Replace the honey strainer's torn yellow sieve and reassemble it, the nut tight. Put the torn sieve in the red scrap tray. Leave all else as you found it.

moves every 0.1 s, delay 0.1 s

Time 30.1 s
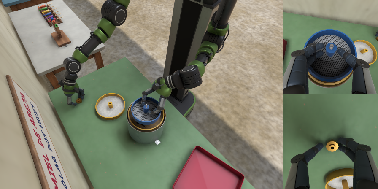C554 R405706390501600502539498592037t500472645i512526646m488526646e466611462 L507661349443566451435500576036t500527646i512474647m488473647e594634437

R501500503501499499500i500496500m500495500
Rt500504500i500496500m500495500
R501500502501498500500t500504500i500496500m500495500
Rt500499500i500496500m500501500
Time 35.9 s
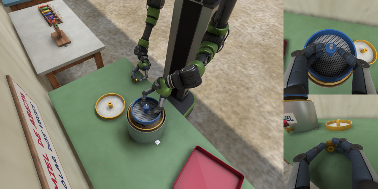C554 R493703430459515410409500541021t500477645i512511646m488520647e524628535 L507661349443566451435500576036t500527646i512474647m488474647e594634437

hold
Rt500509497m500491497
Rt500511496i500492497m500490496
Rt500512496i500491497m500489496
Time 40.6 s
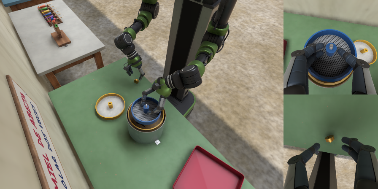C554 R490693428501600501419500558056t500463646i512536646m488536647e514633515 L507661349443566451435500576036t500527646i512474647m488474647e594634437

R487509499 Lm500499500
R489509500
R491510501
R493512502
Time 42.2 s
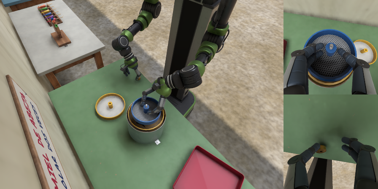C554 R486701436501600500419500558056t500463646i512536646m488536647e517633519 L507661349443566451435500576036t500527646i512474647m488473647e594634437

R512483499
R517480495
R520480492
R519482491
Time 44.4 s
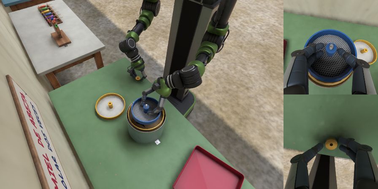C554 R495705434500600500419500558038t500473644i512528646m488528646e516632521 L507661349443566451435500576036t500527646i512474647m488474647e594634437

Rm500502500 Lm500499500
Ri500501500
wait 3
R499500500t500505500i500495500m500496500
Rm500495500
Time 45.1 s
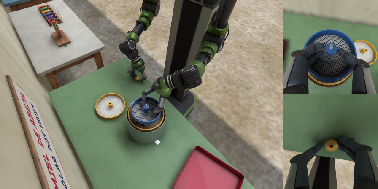C554 R495706434500600500419500558042t500470646i512529647m488529646e516632521 L507661349443566451435500576036t500527646i512474647m488474647e594634437

Rt500505500i500495500
R500500501500499500500t500505500i500495500m500496500
R500500501t500505500i500495500m500496500
Rt500505500i500495500m500496500
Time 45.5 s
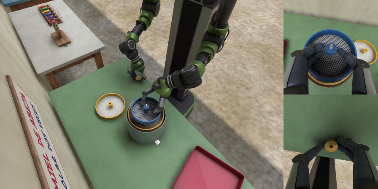C554 R495706434500600500418500558030t500476646i512522647m488524646e516632521 L507661349443566451435500576036t500527646i512474647m488474647e594634437

R500500500500499500500t500505500i500495500m500496500
Rt500501500i500498500m500496500
R500500501500499500500i500500499m500496500
R499500501t500504499i500497499m500499500
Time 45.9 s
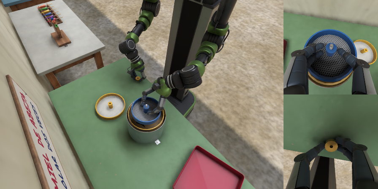C554 R495706434500600500418500557027t500477646i512521647m488521647e516633521 L507661349443566451435500576036t500527646i512474647m488473647e594634437

R495495500498500500500t500509497i500493498m500496499
R488490500495501500500t500515495i500489497m500493497
R473485498489502501500t500511496i500491497
R458483498484505502500
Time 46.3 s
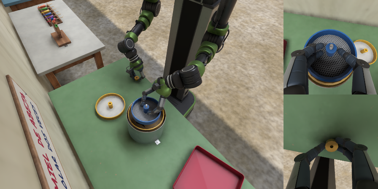C554 R491703433500600495418503558024t500479645i512521647m488520646e517632521 L507661349443566451435500576036t500527646i512474647m488473647e594634437

R446483497478508505500i500490497m500493498
R440484497474510508500t500511497i500489497m500492498
R440487497472513511500t500512496i500488496m500491497
R442489497473514514500t500513495i500487496m500490497
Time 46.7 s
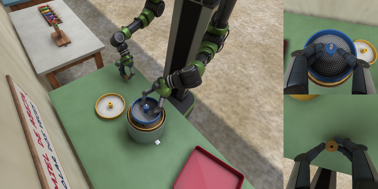C554 R472698431492594468424515563024t500479645i512520647m488520646e523632520 L507661349443566451435500576036t500527646i512474647m488473647e594634437

R443490497475517517500
R442490496478518518500
R442491496481518519500
R444492496485517517500
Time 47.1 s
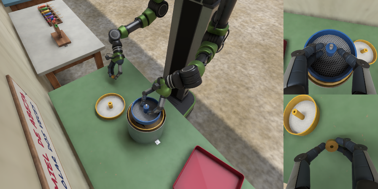C554 R452695429467579448434520572023t500480645i512520647m488520646e527631518 L507661349443566451435500576036t500527646i512474647m488473647e594634437

R453494496490514514500
R465495496494510509500
R480497498497505505500
Rt500510497i500488497m500491498
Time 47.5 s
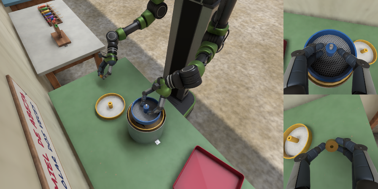C554 R438693428451569447441519579023t500480645i512520647m488520646e525632515 L507661349443566451435501576036t500527646i512474647m488473647e594634437

Rt500508498i500490497m500493498
hold
hold
Rt500509497 L500499501t500494500i500506500m500505500
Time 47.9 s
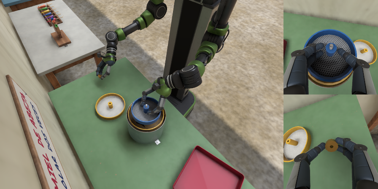C554 R438693428450569447441519579024t500479645i512520647m488520646e525632515 L507661349443566451435500576036t500527646i512474647m488473647e594634437

L499499501500499500500
Lt500494500m500505500
Lt500494500i500506500m500505500
L501499501500499500500t500494500i500506500m500505500
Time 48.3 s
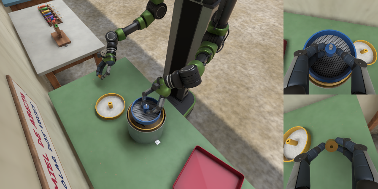C554 R438693428451569447441519579024t500479645i512520647m488520646e525632515 L507661349444566451435500576024t500520646i512480647m488478647e594634437

Lt500494500i500506500m500505500
Lt500499500i500501500m500505500
Lt500496498i500503499m500502499
Lt500492497i500506498m500505498
Lt500488495i500508497m500507497
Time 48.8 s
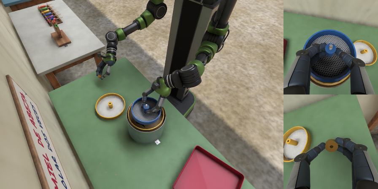C554 R438693428451569447441519579024t500479645i512520647m488520646e525632515 L507661349444566450434500575019t500518646i512483647m488481647e594634437

L500495500i500508497
L500488500i500509497m500508497
L501477500
L501465501
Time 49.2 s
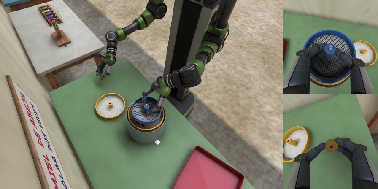C554 R437693428451569447441519579024t500479645i512520647m488520646e525632515 L506659349444567451434500575017t500516645i512483647m488481647e594634436

L501456501
L501450501
L500455510500502500500
L499466526500503500500
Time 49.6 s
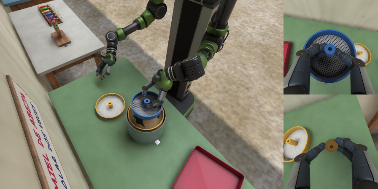C554 R438693428451569447441519579024t500479645i512520647m488520646e525632515 L507645349444566450434501575017t500516645i512483647m488481646e592634434

L497483545500506500500
L496500560500508500500
L496516568500511501500
L496528570500512501500
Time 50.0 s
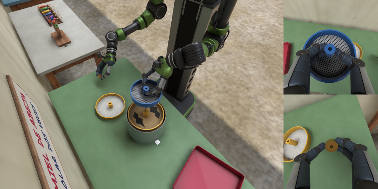C554 R438693428451569447441519579024t500479645i512520647m488520646e525632515 L505640364441567454439501579017t500516645i512483647m488481646e599633442

L496538567500514501500
L496545562500514500500
L497551556500515500500
L498556551501515500500
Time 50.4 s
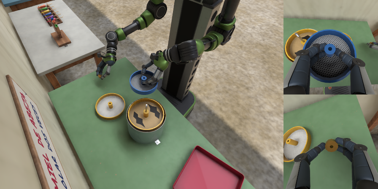C554 R438693428451569447441519579024t500479645i512520647m488520646e525632515 L503653386435566464452501588017t500516645i512483647m488481646e611630450

L498561545501515500500
L498565539501514500500
L499568532500513500500
L499571525500512500500
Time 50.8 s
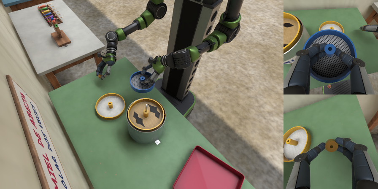C554 R438693428451569447441519579024t500479645i512520647m488520646e525632515 L502674401429566475467500594017t500516645i512483647m488481646e615629451

L500568517500510500500
L501561510500508500500
L501547505500505500500
L501533502500503500500
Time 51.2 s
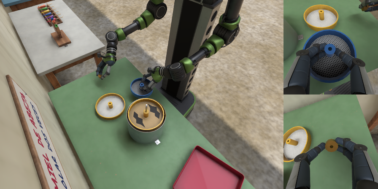C554 R438693428451569447441519579024t500479645i512520647m488520646e525632515 L502696407427566483478500598017t500516645i512483647m488481646e611631447

L501520501t500491497m500509497
hold
hold
hold
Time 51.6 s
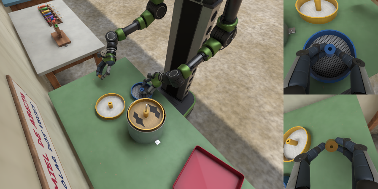C554 R438693428451569447441519579024t500479645i512520647m488520646e525632515 L502703407427566485480500598017t500516645i512483647m488481646e609631446

hold
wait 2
L501500500
hold
hold
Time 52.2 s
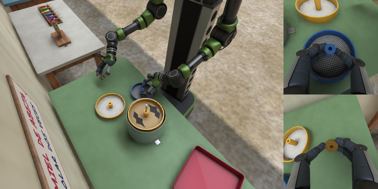C554 R438693428451569447441519579024t500479645i512520647m488520646e525632515 L502703407427566485480500598017t500516645i512483647m488481646e609631446

hold
L500500500t500495499i500505499m500504499
L500499500500499500500t500499500i500501500m500500501
L501497501t500501500i500498500m500498500
L502492501t500503500i500497500m500497500
L503482501500499500500t500504499i500496499m500496499
L505470500500498500500t500509500i500492500m500493500
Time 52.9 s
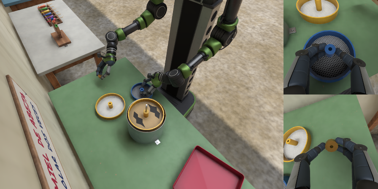C554 R438693428451569447441519579024t500479645i512520647m488520646e525632515 L502701407427566484479500598023t500519646i512480647m488478647e610631447

L508454498500495500500t500508500i500493500m500495500
L511441492500492500500i500495500m500497500
L513432481500488501500
L515431468500485501500
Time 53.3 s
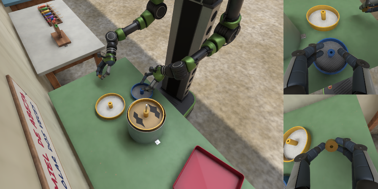C554 R438693428451569447441519579024t500479645i512520647m488520646e525632515 L505684404429567478471500596036t500527646i512474647m488474647e616629452

L515438454500483501500
L515447443500482500500
L514459434500482500500
L513470429500482500500
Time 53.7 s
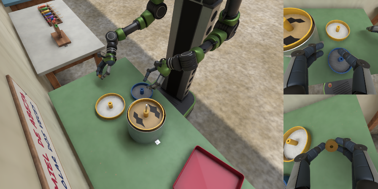C554 R438693428450569447441519579024t500479645i512520647m488520646e525632515 L510665387434566465453500588037t500527646i512474647m488474647e612629456

L511481433500485500500
L508489441499487500500
Rt500508498m500492497 L506495454499491500500
L504499464499493500500
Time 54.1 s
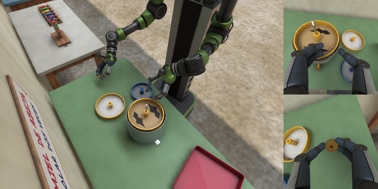C554 R438693428451569447441519579024t500479645i512520647m488520646e525632515 L513660366440566455440500580037t500527646i512474647m488474647e602632450

L502502470500495500500
L500505473500496500500
L496509477
L492514481
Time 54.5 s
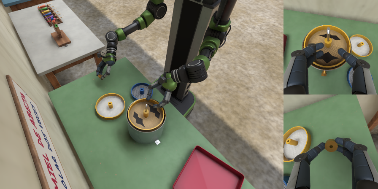C554 R438693428451569447441519579024t500478646i512520647m488519646e525632515 L513662356442566452436499577037t500527646i512474647m488474647e598633444

L488518485499499500500
L487520488
L487519490
L489516491
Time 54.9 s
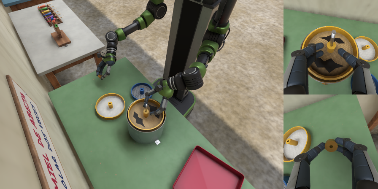C554 R438693428451569447441519579024t500478646i512520647m488519646e525632515 L509668351443566451435500576037t500527646i512474647m488474647e596634439

L492511494
L496506497
hold
hold
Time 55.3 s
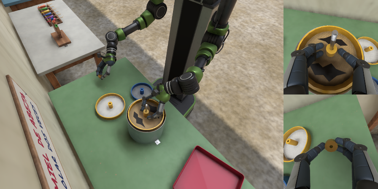C554 R438693428451569447441519579024t500478646i512520647m488519646e525632515 L507671349443566451435500576037t500527646i512474647m488474647e594634437

hold
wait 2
L500499501t500495500i500506500m500505500
L500499502500499500500
Lt500495500m500505500
